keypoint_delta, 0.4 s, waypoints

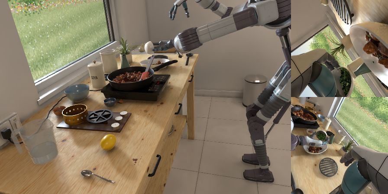R 271 247 2038, 1 100 0, -96 1 -29, 119, tips 21 -14 152, 30 130 154, 6 130 155. L 4 420 1738, -90 -1 -43, 43 0 -90, 89, tips 21 -3 154, 30 -112 155, 6 -114 155. Base. Camera 1461, -4 43 90, 100 10 0

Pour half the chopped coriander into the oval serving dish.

R500500500t500500500i500500500m500500500 L501504500495491514507491487t499484501i499511500m500507499 B500500500
